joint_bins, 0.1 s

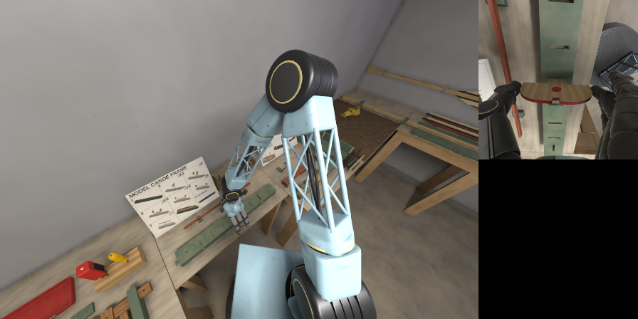R joints -18 40 28 137 -70 19 -117, 375 300 94, 1 1 -100, -70 -72 -1, 125, tips 0 -78 176, 30 95 176, 0 70 178, -30 95 176. Torso joints 652. Base. Camera 18 213 952, 66 9 -74, 13 -99 0

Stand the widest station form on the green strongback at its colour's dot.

128 128 128 128 128 128 128 210 128 128 128 128 128 128 128 129 128 128 128 128 128 128 128 128
